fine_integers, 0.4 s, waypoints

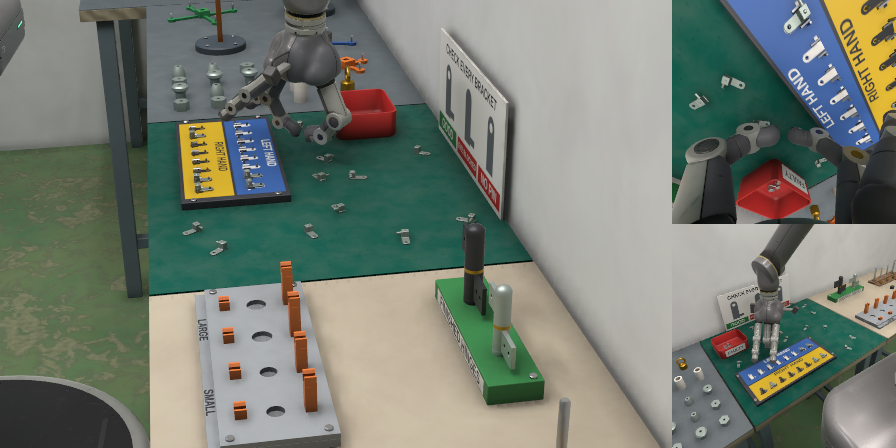R 581 48 818, -5 12 -99, -80 60 11, 9, tips 0 -17 158, 30 124 157, 0 15 160, -30 122 160. Camera 521 -1571 1446, 6 90 -43, 100 -8 -2
58051,4806,81797,-13934,27945,2010,916,0,-1735,15776,3034,12440,15712,0,1511,15983,-3035,12190,15954

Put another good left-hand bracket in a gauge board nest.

61658,3217,81050,-12023,29424,1539,885,0,-1722,15781,3034,12448,15703,0,1521,15975,-3034,12547,15606
